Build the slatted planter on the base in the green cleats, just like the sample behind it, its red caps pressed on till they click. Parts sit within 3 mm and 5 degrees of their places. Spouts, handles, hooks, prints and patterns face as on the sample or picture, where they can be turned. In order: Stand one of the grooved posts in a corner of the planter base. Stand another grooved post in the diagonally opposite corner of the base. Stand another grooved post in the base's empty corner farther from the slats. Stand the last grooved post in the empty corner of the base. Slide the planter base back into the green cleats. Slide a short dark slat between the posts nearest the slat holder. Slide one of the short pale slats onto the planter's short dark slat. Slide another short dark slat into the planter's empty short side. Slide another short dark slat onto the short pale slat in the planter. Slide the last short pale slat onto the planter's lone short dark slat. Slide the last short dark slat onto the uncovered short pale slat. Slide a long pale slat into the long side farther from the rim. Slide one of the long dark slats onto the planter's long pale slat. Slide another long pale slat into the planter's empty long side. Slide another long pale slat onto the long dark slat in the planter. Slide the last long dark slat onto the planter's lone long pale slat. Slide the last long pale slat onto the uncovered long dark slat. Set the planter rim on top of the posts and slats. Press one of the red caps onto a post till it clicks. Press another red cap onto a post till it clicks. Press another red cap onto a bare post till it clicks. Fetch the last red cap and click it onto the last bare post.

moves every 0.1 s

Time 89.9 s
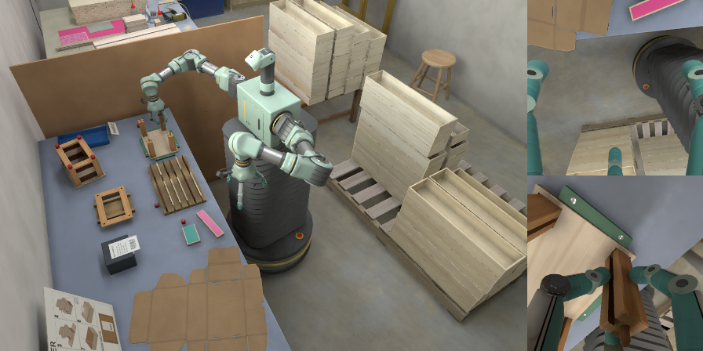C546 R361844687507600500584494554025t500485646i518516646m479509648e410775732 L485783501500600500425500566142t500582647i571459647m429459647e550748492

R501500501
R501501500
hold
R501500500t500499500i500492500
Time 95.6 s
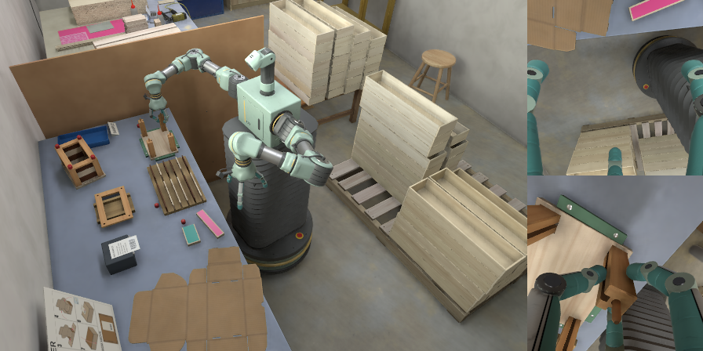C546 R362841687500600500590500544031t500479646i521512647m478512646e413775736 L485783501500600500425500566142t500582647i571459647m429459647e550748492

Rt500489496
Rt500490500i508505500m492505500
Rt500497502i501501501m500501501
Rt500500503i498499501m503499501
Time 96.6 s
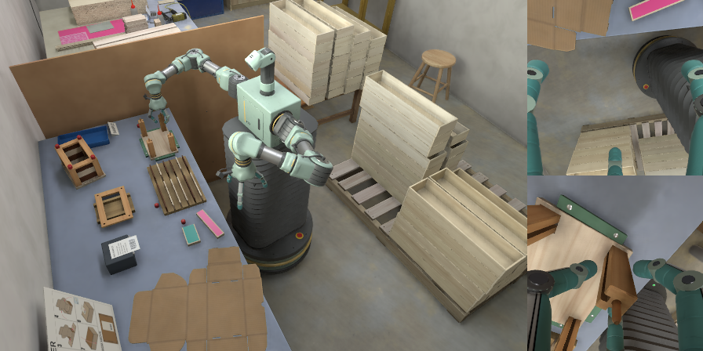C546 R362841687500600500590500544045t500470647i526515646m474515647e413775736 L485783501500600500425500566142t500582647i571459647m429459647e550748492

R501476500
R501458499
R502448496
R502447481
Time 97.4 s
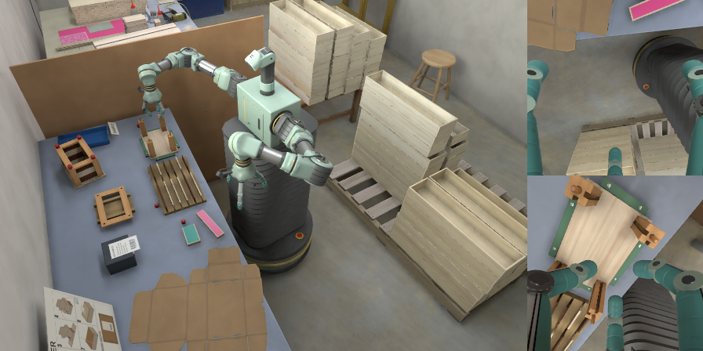C546 R362819669500600500590500543045t500470647i526515646m474515647e405769727 L485783501500600500425500566142t500582647i571459647m429459647e550748492

R504503431
R504503432
R504503432
R504503432500501500500
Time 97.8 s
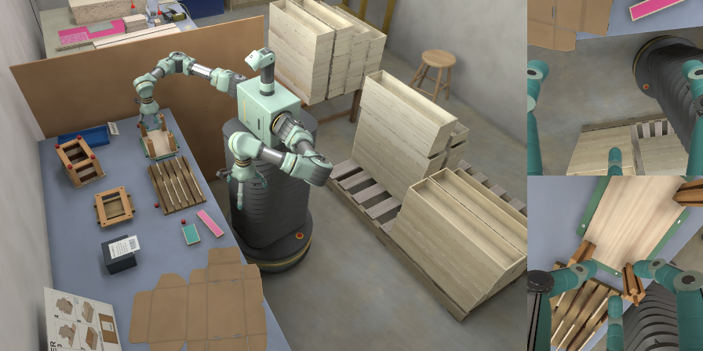C546 R362820645500600500590500543045t500470647i526515646m474515647e394766711 L485783501500600500425500566142t500582647i571459647m429459647e550748492

R504503431
R504503431
R504503432
R504506433
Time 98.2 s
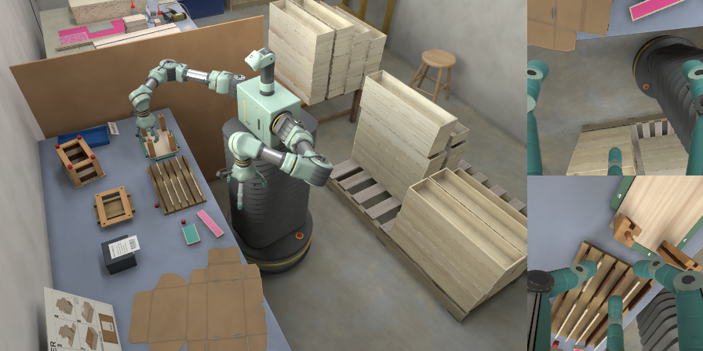C546 R363822621500600501591500542045t500470647i526515646m474515647e386766691 L485783501500600500425500566142t500582647i571459647m429459647e551748492

R504511435499501500500
R504524442
R503537452
R502547469
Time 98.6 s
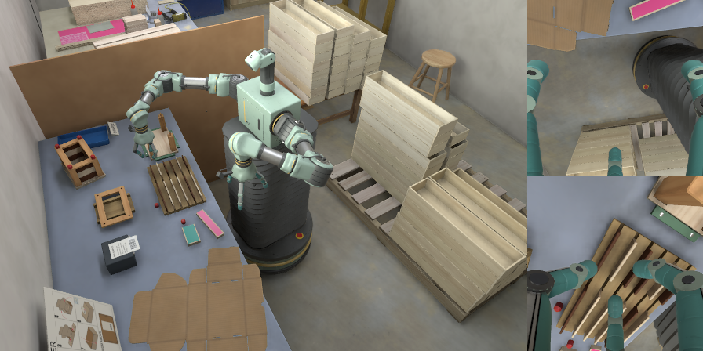C546 R363831602501600501591499542045t500470647i526515646m474515647e382770671 L485783501500600500425500566142t500582647i571459647m429459647e551748492

R501549484
R500542495
R500532500499501501500
R500520501
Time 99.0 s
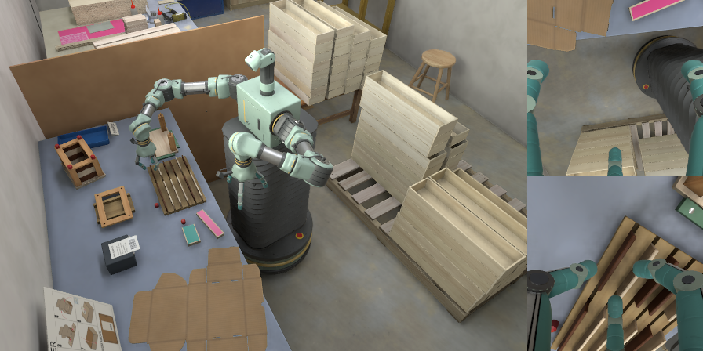C546 R363844599500600500591499541045t500470647i526515646m474515647e382779666 L485783501500600500425500566142t500582647i571459647m429459647e551748492

R501513501
hold
R501502501
hold
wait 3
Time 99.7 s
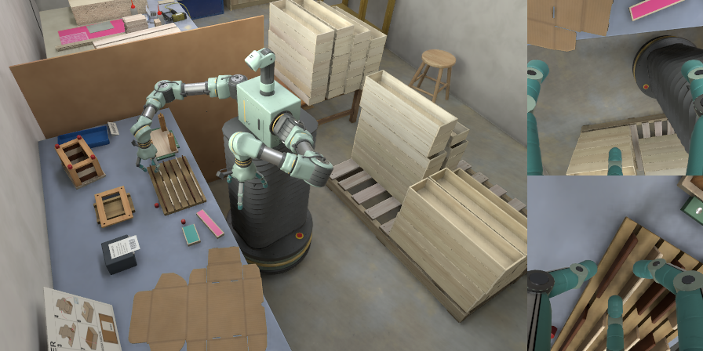C546 R363848599500600500591500541045t500470647i526515646m474515647e382781667 L485783501500600500425500566142t500582647i571459647m429459647e551748492

R500499502
hold
hold
hold
R501505501
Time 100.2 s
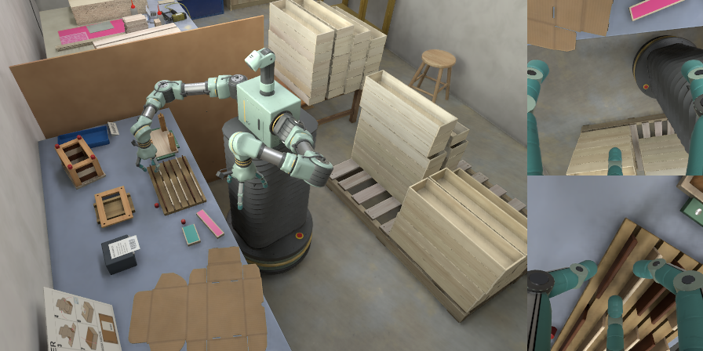C546 R363848599500600500591500541045t500470647i526515646m474515647e382781667 L485783501500600500425500566142t500582647i571459647m429459647e551748492

R501510501
R501515501
R501514501
hold
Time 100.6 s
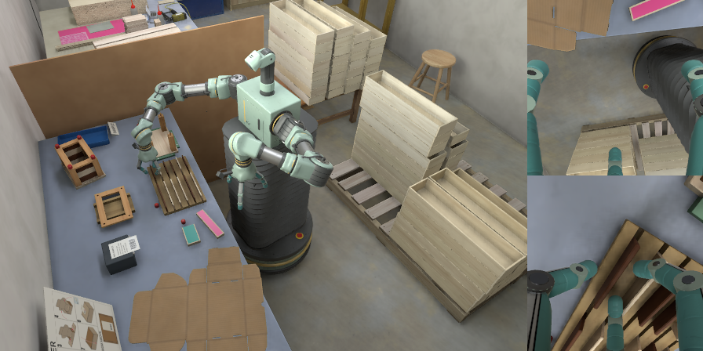C546 R363853599500600500591500541045t500470647i526515646m474515647e382784667 L485783501500600500425500566142t500582647i571459647m429459647e551748492

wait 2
R501499501
hold
Rt500510500i492495500m508495500
R500499501t500512503i490494501m510494501
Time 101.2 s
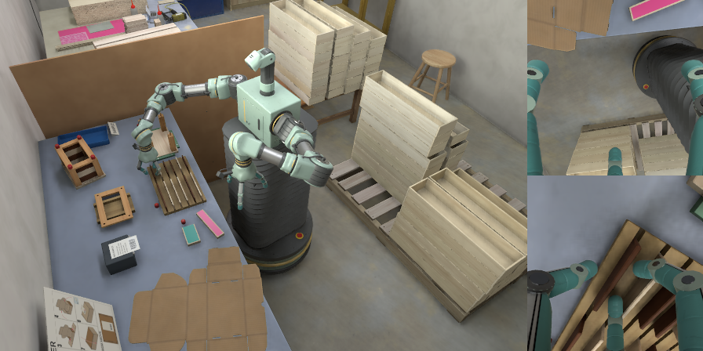C546 R363854599500600500591500541044t500470647i526515646m474515647e382784666 L485783501500600500425500566142t500582647i571459647m429459647e551748492

Rt500513502i490494500m510494500
Rt500515499i492495500m508495499
Rm505497499
hold
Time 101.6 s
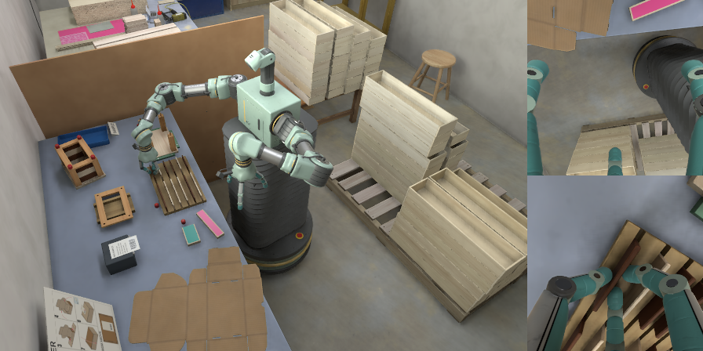C546 R363854599500600500591500541016t500487648i515509647m485509647e382784666 L485783501500600500425500566142t500582647i571459647m429459647e551748492

Rt500505499m502499500
Rt500506498i498498499m503498500
Rt500508497i497497498m504496499
Rt500509496i496496497m504495498
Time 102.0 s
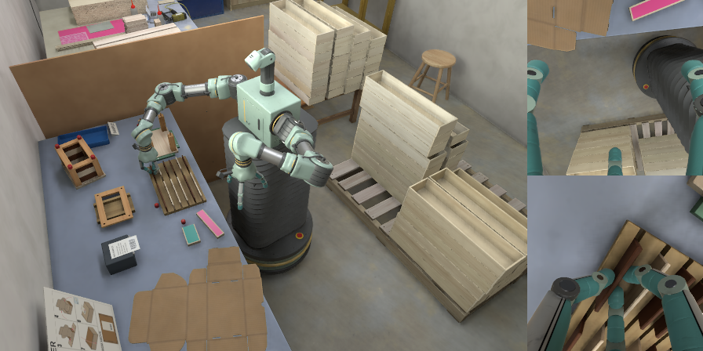C546 R363854599500600500591500541013t500491648i514509647m486509648e382784666 L485783501500600500425500566142t500582647i571459647m429459647e551748492

Rt500509495i496495496m504493496
Rt500509494i496494496m505492495
hold
hold
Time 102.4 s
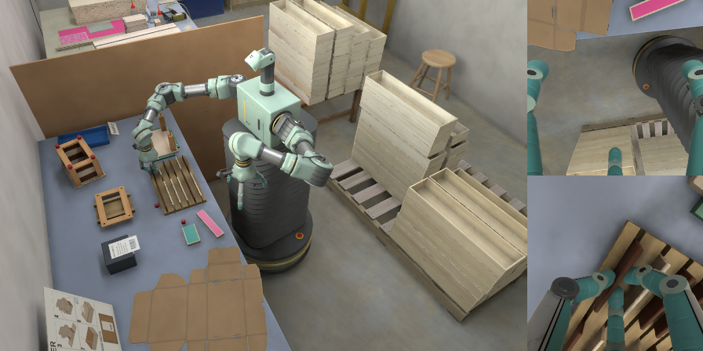C546 R363854599500600500591500541011t500492646i513509646m487508646e382784666 L485783501500600500425500566142t500582647i571459647m429459647e551748492

R501489501
R501479501500501500500
R501470502500506500500
R501468504500513500500
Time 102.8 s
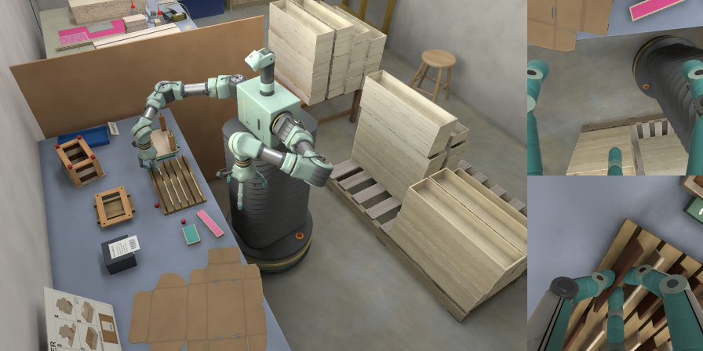C546 R363849599500600500592500539011t500492646i513509646m487508646e382781667 L485783501500600500425500566142t500582647i571459647m429459647e551748492

R502470509500519500500
R502472514500522500500
R503476520500523500500
R503478524500524500500
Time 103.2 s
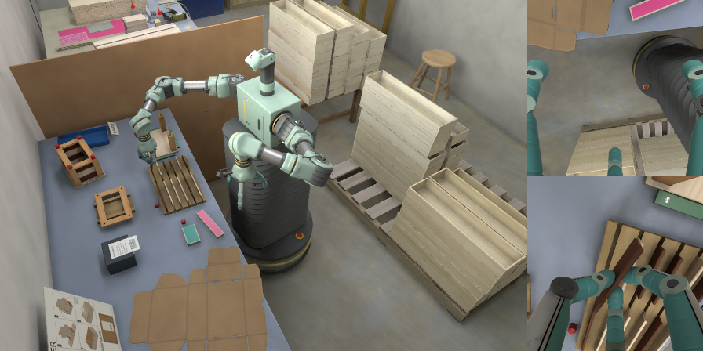C546 R364840602500600500598500520011t500491646i513509646m487508646e382777671 L485783501500600500425500566142t500582647i571459647m429459647e551748492

R504480527500524500500
R504480528500524499500
R504480528500524499500
R504480527500524499500
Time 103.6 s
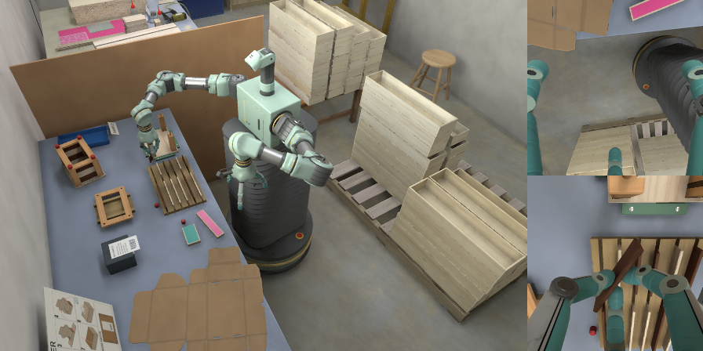C546 R365832612500600500599500487011t500491646i513509646m487508646e383775680 L485783501500600500425500566142t500582647i571459647m429459647e551748492

R504481527500523500500
R504480527500523500500
R504480528500523500500
R504480528501524500500
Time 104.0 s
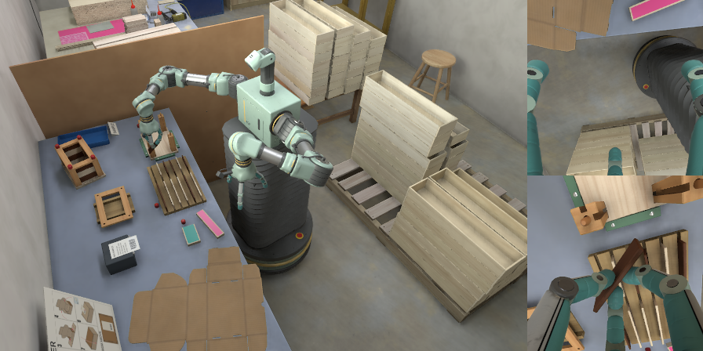C546 R367826621500600500592500460011t500491646i513509646m487508646e385772689 L485783501500600500425500566142t500582647i571459647m429459647e551748492

R504481528501524500500
R505480527500523500500
R505480527500523500500
R504481527500523500500
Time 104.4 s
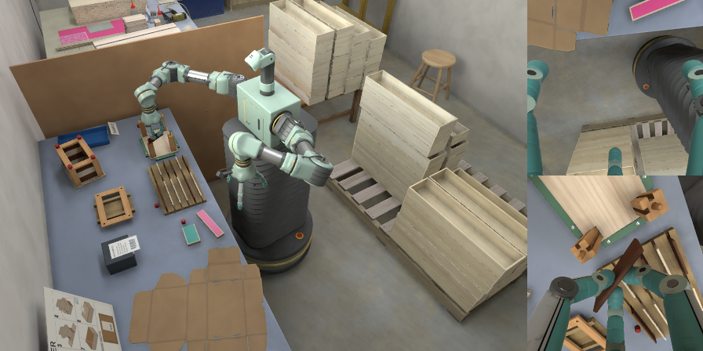C546 R368820630500600500577500436011t500491646i513509646m487508646e387770697 L485783501500600500425500566142t500582647i571459647m429459647e551748492

R504485525500524500500
R503490522500524500500
R503500517500524500500
R502509513501522500500
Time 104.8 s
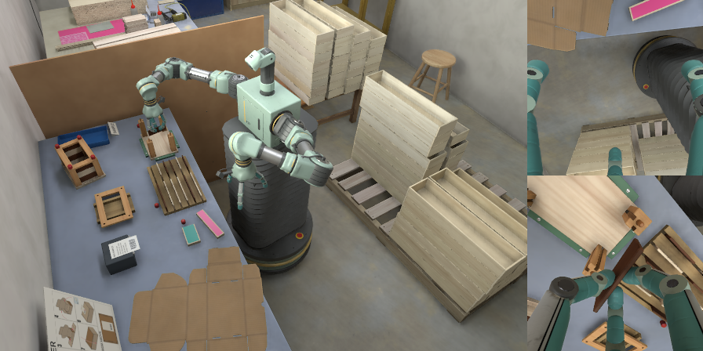C546 R369816638500600500556500417011t500491646i513509646m487508646e390770704 L485783501500600500425500566142t500582647i571459647m429459647e551748492

R502517507500516500500
R501520504500510500500
R501518501
R501513500
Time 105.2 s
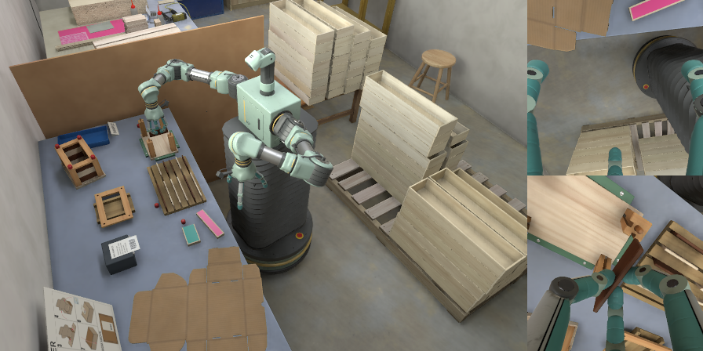C546 R369822640500600500542500409011t500491646i513509646m487508646e391774706 L485783501500600500425500566142t500582647i571459647m429459647e551748492

hold
R501502500
hold
hold
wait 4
